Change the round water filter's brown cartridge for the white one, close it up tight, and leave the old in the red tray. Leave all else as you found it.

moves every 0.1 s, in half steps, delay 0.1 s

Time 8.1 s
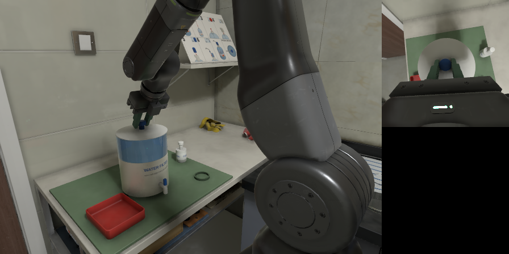C517 R460548429461582542574500568029e518437346

R514450519500504500500
R528464544500508500500
R540480569500510500500
R549496584502512501500
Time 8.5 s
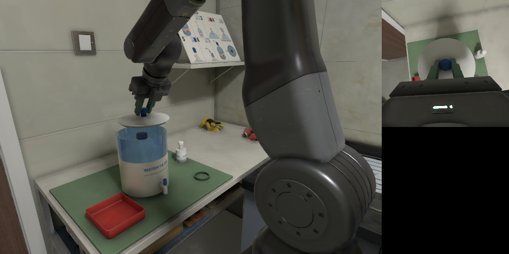C517 R464538436463582543577500564029e522436346

R552508590502514501500
R555516589501514498500
R554522588501512498500
R552526587500512500500
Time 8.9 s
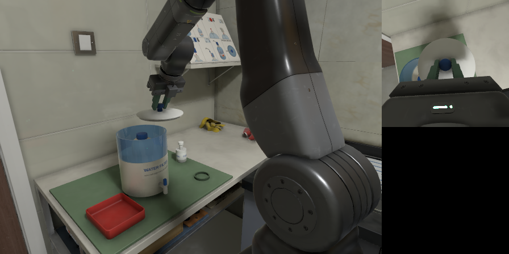C517 R474540453467582546582500558029e521439354

R552530587500514500500
R553534585501514498500
R553536582503514499500
R551538581502514501500
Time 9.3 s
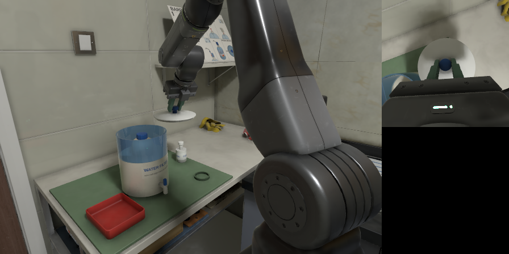C517 R486547472472583549587500550029e520446369

R549542580500512500500
R548546579500512500500
R547550576502514501500
R544554574503514499500
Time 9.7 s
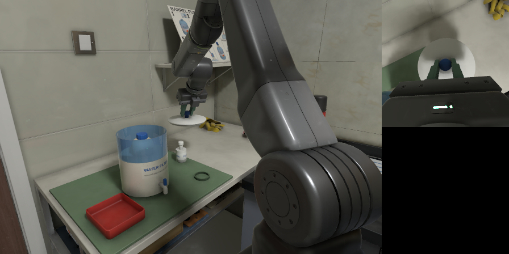C517 R497557490476583551591500541029e520455384

R542558570501512498500
R541566564500512500500
R538574558500514500500
R528578544501514498500
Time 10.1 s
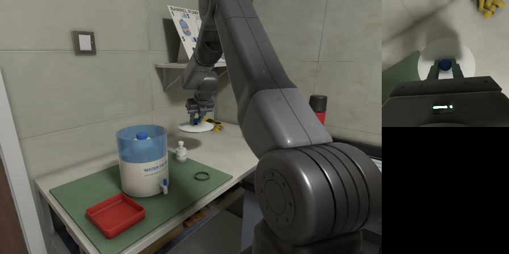C517 R506570506481582553595500532029e521468399

R517580529503512499500
R508578510502510501500
R503570499500508500500
R499554497
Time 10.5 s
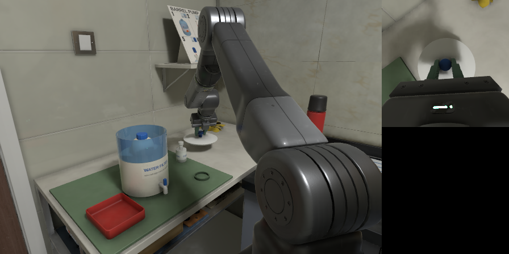C517 R511590513487582555597500523029e520483410

R499538497
R499526497
R499516497
R499508497
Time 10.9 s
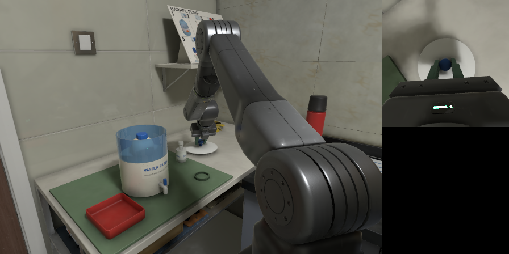C517 R511598513488582555598500522029e519487412

hold
R501504496500502500500
hold
hold
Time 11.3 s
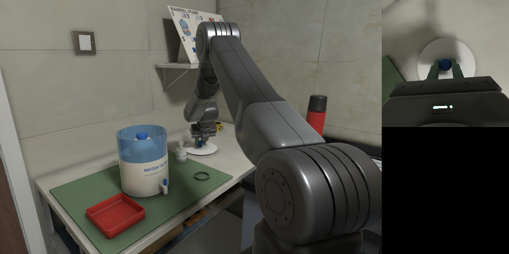C517 R511599513488582556598500521029e519488412

R499504497498500499527
R499502497
hold
R499502497500500500500
hold
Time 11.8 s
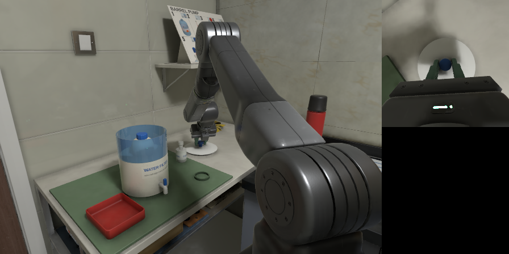C517 R511599513488582555598500521053e519488413

hold
hold
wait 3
R499496497
R498494496
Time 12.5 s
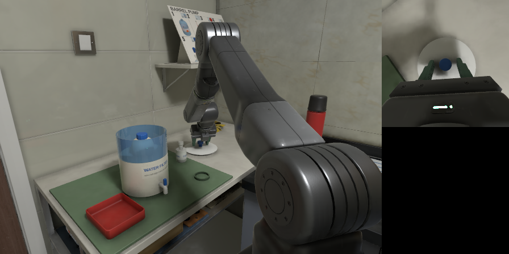C517 R511599513488582556598500521056e519488413

hold
hold
hold
R499480497
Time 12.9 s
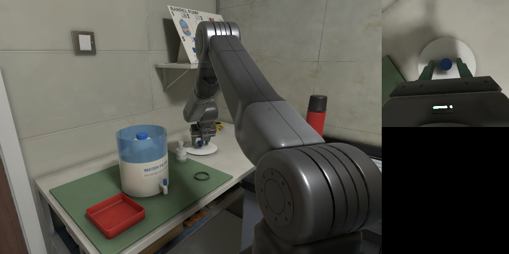C517 R511599513488582556598500521056e519487412

R499460497
R499444494497502501500
R496440488494508501500
R484434467491514503500
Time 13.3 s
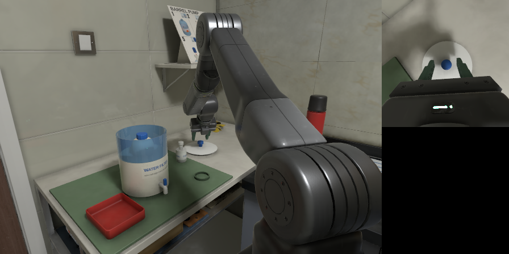C517 R510588512489583554598501519056e519481408

R470428445486520503500
R461428427483526503500
R457436417481528504500
R454442412481526504500
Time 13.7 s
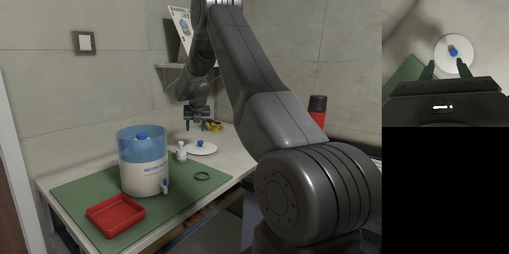C517 R504575500495588547600504503056e516471400

R452444411482526505500
R450448410482526505500
R449450409481528504500
R448452406479528505500
